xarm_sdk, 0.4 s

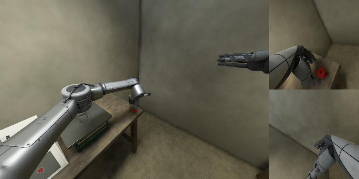R 507 -416 1229, 67 73 -11, 72 -68 -14, 104, tips 9 -10 133, 25 112 135, 7 113 135, -11 113 131. L 750 -58 796, 0 1 -100, -96 -28 0, 59, tips 12 -13 134, 25 -88 136, 6 -88 136, -11 -88 131. Base. Camera 146 -11 1302, 86 -7 -50, -8 -100 0
right.set_servo_cartesian([507.5, -415.9, 1229.0, -129.9, -79.9, -3.2])
right.set_gripper_position(850)
right.move_thumb(8.8, -9.9, 133.1)
right.move_index(24.9, 112.2, 134.9)
right.move_middle(6.5, 112.7, 135.3)
right.move_ring(-11.4, 113.1, 131.4)
left.set_servo_cartesian([750.1, -57.8, 796.4, -179.9, 0.3, -73.6])
left.set_gripper_position(480)
left.move_thumb(12.5, -13.5, 134.1)
left.move_index(24.8, -88.1, 135.7)
left.move_middle(6.3, -88.3, 135.7)
left.move_ring(-11.2, -88.4, 131.4)
base.move(0.0, 0.0, 0.0)

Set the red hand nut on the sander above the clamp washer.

right.set_servo_cartesian([507.1, -414.7, 1229.6, -130.4, -80.0, -2.7])
left.set_servo_cartesian([750.6, -57.1, 785.8, -179.5, 0.0, -73.6])
left.set_gripper_position(481)
left.move_thumb(12.3, -13.6, 134.1)
left.move_index(24.8, -87.9, 135.7)
left.move_middle(6.3, -88.2, 135.7)
left.move_ring(-11.2, -88.3, 131.4)
